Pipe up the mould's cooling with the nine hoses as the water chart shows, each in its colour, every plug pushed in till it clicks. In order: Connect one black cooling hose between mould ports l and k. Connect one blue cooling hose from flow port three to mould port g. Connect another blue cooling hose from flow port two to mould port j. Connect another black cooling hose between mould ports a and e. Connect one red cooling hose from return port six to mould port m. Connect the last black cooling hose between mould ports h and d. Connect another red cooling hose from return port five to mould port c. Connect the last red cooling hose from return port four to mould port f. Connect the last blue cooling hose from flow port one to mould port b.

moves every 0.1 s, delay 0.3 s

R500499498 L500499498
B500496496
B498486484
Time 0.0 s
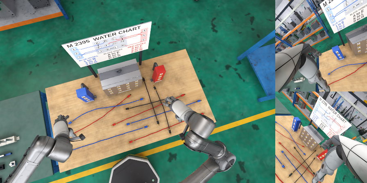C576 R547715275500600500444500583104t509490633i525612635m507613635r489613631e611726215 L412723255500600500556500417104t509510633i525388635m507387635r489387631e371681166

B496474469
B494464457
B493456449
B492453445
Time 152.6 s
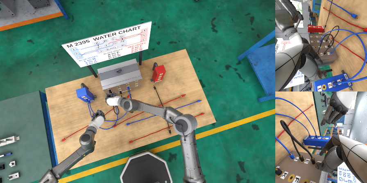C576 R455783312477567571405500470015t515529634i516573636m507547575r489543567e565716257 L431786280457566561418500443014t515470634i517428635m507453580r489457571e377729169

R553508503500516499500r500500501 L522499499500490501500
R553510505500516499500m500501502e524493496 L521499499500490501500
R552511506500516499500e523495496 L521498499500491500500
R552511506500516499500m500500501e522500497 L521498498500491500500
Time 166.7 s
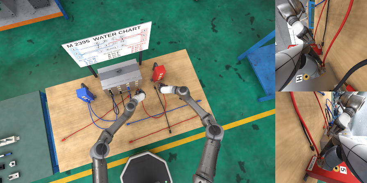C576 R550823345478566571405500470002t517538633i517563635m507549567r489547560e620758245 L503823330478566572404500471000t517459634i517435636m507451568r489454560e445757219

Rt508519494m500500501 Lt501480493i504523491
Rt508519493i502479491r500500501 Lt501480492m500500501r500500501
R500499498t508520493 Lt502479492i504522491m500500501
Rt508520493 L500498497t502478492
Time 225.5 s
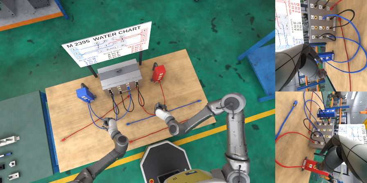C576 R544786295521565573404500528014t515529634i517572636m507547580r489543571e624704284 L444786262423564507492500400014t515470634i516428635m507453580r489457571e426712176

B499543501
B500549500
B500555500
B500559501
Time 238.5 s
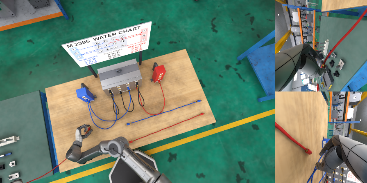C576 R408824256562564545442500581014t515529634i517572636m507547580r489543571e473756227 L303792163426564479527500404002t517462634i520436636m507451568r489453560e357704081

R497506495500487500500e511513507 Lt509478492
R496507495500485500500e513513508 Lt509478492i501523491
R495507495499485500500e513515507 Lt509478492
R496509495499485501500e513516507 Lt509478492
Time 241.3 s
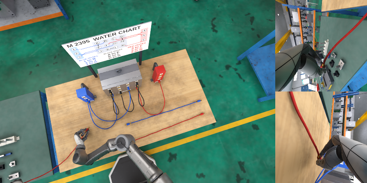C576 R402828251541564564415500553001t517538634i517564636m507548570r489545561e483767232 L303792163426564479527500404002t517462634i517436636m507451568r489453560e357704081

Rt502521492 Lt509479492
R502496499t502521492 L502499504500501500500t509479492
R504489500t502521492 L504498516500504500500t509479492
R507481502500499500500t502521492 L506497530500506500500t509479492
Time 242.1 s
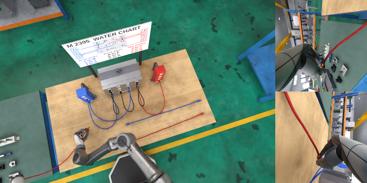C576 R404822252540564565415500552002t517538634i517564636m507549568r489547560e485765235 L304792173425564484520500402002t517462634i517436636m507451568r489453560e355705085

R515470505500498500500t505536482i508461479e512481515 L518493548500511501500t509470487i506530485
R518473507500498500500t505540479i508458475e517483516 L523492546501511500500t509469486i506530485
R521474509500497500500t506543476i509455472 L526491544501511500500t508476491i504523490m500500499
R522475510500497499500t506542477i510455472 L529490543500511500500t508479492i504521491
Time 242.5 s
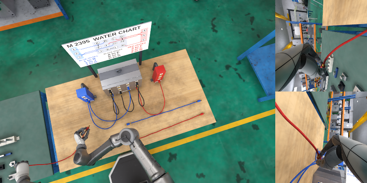C576 R408809254538564567413500550001t517538634i517564636m507549568r489547560e490758242 L309790196423564496505499400002t516462634i517436636m507451568r489453560e347708097

R523477510500497499500t506542477 L532490541500511500500t508479492
R525478511501496500500t506541477i510454471 L534490539501510500500t508478492
R526479511501496500500t506541477 L536490537501510500500t508478492i503523491m500500501e495501532
R527480512500496500500t506541477 L537490536500510500500t508479493i503522491e496499533
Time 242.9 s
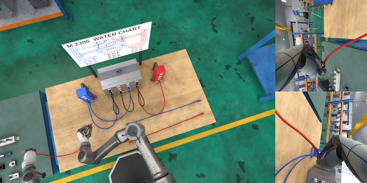C576 R417798258534564568411500545001t517540634i517564636m507549568r489547560e499751250 L320787217424564509488500401002t516462634i517436636m507451567r489453560e343710109

R527481512499496500500t505540478 L538489535500510500500t508479492
R529482513500496499500t505540478e534482512 L540490533501510500500t508479492
R530484514500495499500t504536481i509456475 L541491532501510500500t508479492i502523490
R532485514500495500500t505537481 L542492530500510500500t508479492
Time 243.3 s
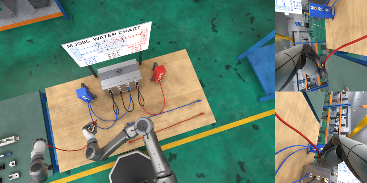C576 R428790264529564571408499538000t517540633i517565636m507549568r489547560e513745257 L335783234426564520473500404002t517462634i518436636m507451568r489453560e340711123

R534486515500495500500t504533484i508459478m500500499 L543491529500510500500t508479492i503522491
R536488516500495500500t503526489i506466484 L544492528500510500500t509479492
R536490516500495500500t503525490i506467485e548489502 L546493526500510500500t509479492e505498536
R537491516500495500500t502522492i505472488e549488499 L546494525501510500500t508479492e507496536
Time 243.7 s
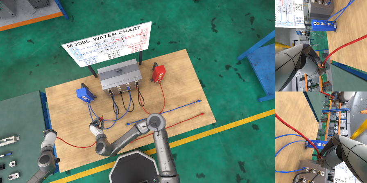C576 R440783270523564573405499531000t517540633i517565636m507549568r489547560e530738261 L353780249430564531459500409002t516462634i517436635m507451568r489453560e340712137

R539491517500495500500t502520492i504475490 L547494523501509500500t508479492
R540493518499495500500t502522492 L548495522500509500500t508479492
R540495518499495500500t503526490i505472488 L549495521500509500500t508479492
R541495518500495500500t504530487i503468484e553492485 L549496519500509499500t508479492
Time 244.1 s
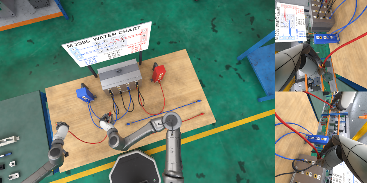C576 R456779277517564575403500523002t516538634i517563636m507549567r489547560e552734262 L373777261435564542446500416002t516462634i517436635m507451568r489453560e342711152

R542496518500495500500t505535484i505464481m500500501e553490481 L549496518500509499500t508479492e516500537
R542497519500494500500t504529488i506469486m500501500e551491478 L549497517501509500500t508479492e518499537
R543498519500494500500t503526490i505473488e549492475 L550497517501509500500t508479492
R543499519500495500500t504531487i506469485e546491473 L550497517500509500500t508479492
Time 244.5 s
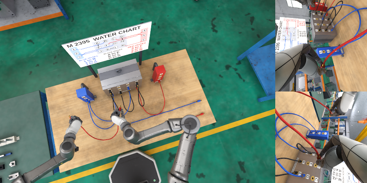C576 R473777286511564576401500515002t516538634i517563636m507549567r489547560e576730257 L395776271442564550435500424002t516462634i517436635m507451568r489453560e347711168

R542499520500495500500t505535484i507465482m500499500e540491473 L549497517500509500500t508477491i504523490
R542499520500494500500t506539480i508461478e536491472 L548498517500508500500t508479492i504522491
R542500520500494500500t506542477i509458474 L548498517500508499500t508475490i505526489
R542503520499494500500t507544476i510456473 L548500517500509499500t509470487i506530486
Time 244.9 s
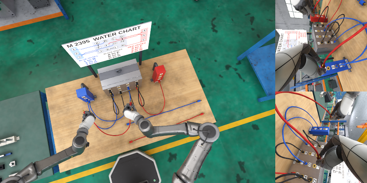C576 R492776295505564577400500506002t516538634i517563636m507550567r489547560e598726246 L417775279449564557425500433002t516462634i517436635m507451568r489453560e356710184

R541503521500494500500t507543476 L548499518501509500500t509466484i507534482
R541505521500494500500t506542476i510455472 L548500518501509500500t509462481i508537479e531504529
R541507521500494500500t506542477 L547502518501509499500t510459478i509541476e533503527
R541509522500494500500t506541477 L547503519500508499500t510457476i510542474e533509526
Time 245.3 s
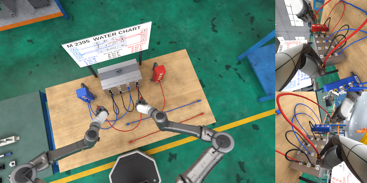C576 R510777304497564577400500496001t517539634i517564636m507549567r489547560e612722234 L439775288456564563418499443002t517462634i517436635m507451568r489453560e367711198

R540513523500494500500t506540477 L546505520500508500500t510457477e533510524
R540515524500493500500t506539479i510455473 L545506521501508500500t510458477i510543474e535512523
R540519525500493500500t504532485i508461480 L544507521501508499500e535514521
R538522526499494500500t503524490i506467485m500501499r500500499 L543509522500508499500
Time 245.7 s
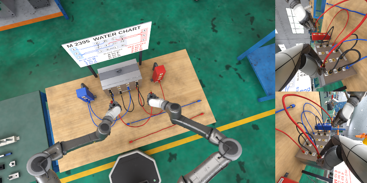C576 R529781314490564576401500487000t517540634i517565636m507549567r489547560e619719226 L461777297464564568411499454001t517461634i517436635m507451568r489453560e382713210

R534525528499494499500t503518494i505474490 L540512524500508499500
R527527529499495499500t502519493 L531516525500507499500
R515531528499496499500t503521492i505476490m500500501r500500501 L517520526500505499500
R505530526499498499500 L505521525500503499500
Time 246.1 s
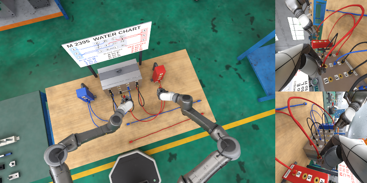C576 R546791326482564574403499477002t517539634i517564636m507549566r489547559e618718227 L482781308472565571407499464001t517460634i517435636m507451568r489453560e398717220

R498524523t503522492 L497517521500502499500
R495515518500500499500t503526490i505472488 L494512517
R495507512t504530487i506468485 L494506512500501499500
R496501507t504525490i505473488 L496501507t509464482i509540478m500500499
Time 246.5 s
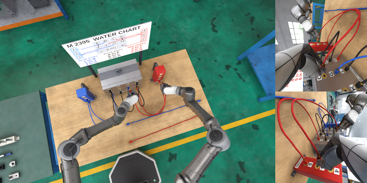C576 R552804339478566572404500471002t516538634i517563636m507549567r489547560e609726237 L489790320477566572405499470001t517460634i517435636m507451568r489453560e410726225

Rt503522492i503476490 L497499503t508471487i507533484m500500498r500500499
Rt503522492 Lt507479492i505526489
Rt503522492 Lt507481493i504523491
Rt504522492i491477489m500499500 Lt507480493m500500501
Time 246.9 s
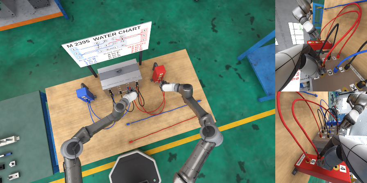C576 R551808345478566572404500471002t516538634i517563636m507549567r489547560e603732243 L488793325478566572404500471001t517460634i517436635m507451567r489453560e413730226

Rt505521492i489477489 Lt507480493r500500501
Rt506521492 L499499498t507480493
R498499498t507523492i499476490 L498500497t507479493
Rt507523491i502478491 L497500497t507479493
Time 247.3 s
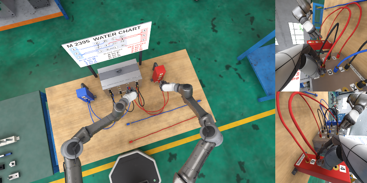C576 R551808345478566572404500471001t517538634i525562637m507549567r489547560e603732243 L488793325478566572404500471002t517462634i517436636m507451566r489453559e413730226

R498498498t508523491i500477490 L497499498t507479492
Rt508523492i498475489 Lt507479492
Rt508523491i503478491 Lt507479492
Rt508523491 Lt507479493
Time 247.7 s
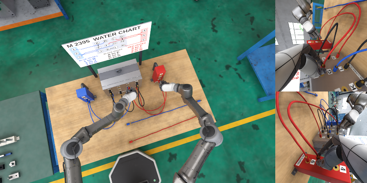C576 R550808345478566572404500471002t516538634i521563637m507548567r489547560e603732243 L487793325478566572404500471003t516462635i517436636m507451567r489453560e412731225

R499499498t508523491 Lt507479493
Rt508523491 Lt507479493
Rt508523492 Lt507479492
Rt508522492 Lt507479492
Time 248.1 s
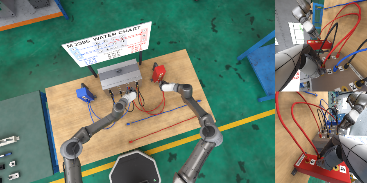C576 R550808345478566572404500471002t516538634i517563636m507548567r489547560e603732243 L487793325478566572404500471003t516462635i517436636m507451567r489453560e412730225

Rt508522492 Lt507479492
Rt508523492 Lt507479493
Rt508523492 Lt507479493
Rt508523491 Lt507479493
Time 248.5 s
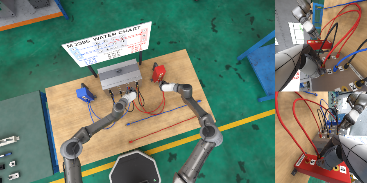C576 R550808345478566572404500471002t516538634i517563636m507548567r489547560e603732243 L487793325478566572404500471002t516462635i517436636m507451567r489453560e412730225

Rt508523491 Lt507479492
Rt508523491 Lt507479492
Rt508522492 Lt507479492
Rt508522492 Lt506479493
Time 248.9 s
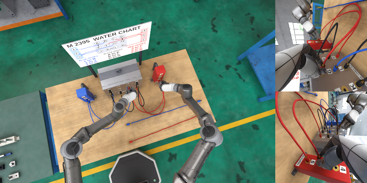C576 R550808345478566572404500471002t516538634i517563636m507548567r489547560e603732243 L487793325478566572404500471003t516462635i517436636m507451567r489453560e412730225

Rt508522492 Lt506479493
Rt508522492 L499499499t506479493
R498499500t508522492 L498500500t507479492
R496500502500500501500t508522492 L498500501500499500500t507479492
R495501503t508522492 L498500502t507479492
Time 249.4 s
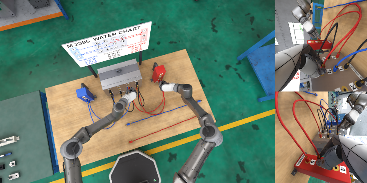C576 R550808345478566572404500471002t516538634i517564636m507548567r489547560e603732243 L487793325478566572404500471003t516462635i517436636m507451567r489453560e412730225

R497500503500500500500t508522492 L498500502t506479493
R498499502t508522492 L498499502t506479493
R498498502t508522492 L498498501t506479493
R498498501t508522492 L498498501t507479492
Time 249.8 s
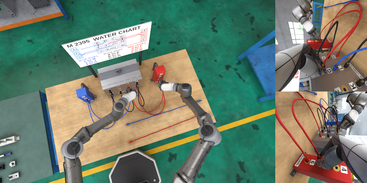C576 R549808346478566572404499471002t516538634i517564636m507548567r489547560e602733244 L486793326478566572405500470002t516462635i517436636m507451567r489453560e413731226

R498498501t509527489i505473488 L498499502t507479492
R498498502t509531486i506469485 L498499502t507479492
R498498502t509535483i507465482 L498498501t507477491i505525489
R498498502t510539480i508461478 L498498501t507472489i505529487
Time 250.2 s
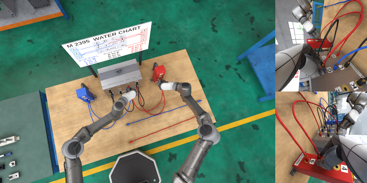C576 R548808347478566572404500471002t516538634i517564636m507548567r489547560e601733245 L486793328478566572404500470002t516462635i517436636m507451567r489453560e413731226

R498498503t510542477i509458475 L498498502t508468486i507532484
R498498504t510543475i510456473 L497499503t508464483i508536481
R498498504t510543475 L497499503t509460480i509539477
R498498504t510541477 L497499503t509457476i510543473
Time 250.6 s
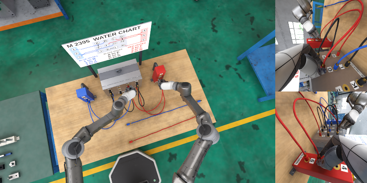C576 R548808348478566572404500471001t517539634i517563636m507548567r489547560e600734245 L486793328478566572404500470002t516462635i517436635m507451567r489453560e414731226

hold
R498498499500500500500 L499499498
Lt508459477
hold
